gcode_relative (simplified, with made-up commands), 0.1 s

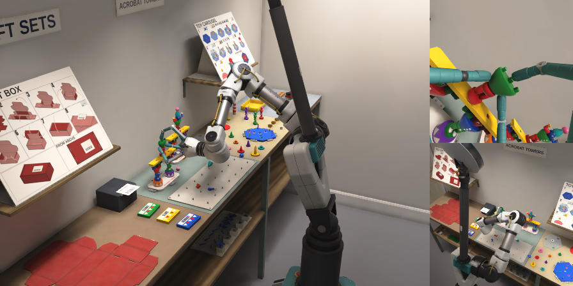R 722 46 174, 100 -5 -7, -1 -86 51, 35, tips 0 -24 168, 20 13 167, -21 12 166. Camera -229 1682 1002, 35 -84 -40, -92 -39 0

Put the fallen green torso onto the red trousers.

G91 G1 X0.0 Y0.0 Z0.0 A0.0 B0.0 C0.0 S33.5
M100 (thumb) 0.0 -2.1 0.7
M100 (index) 1.0 1.5 0.5
M100 (middle) -1.5 0.5 0.5
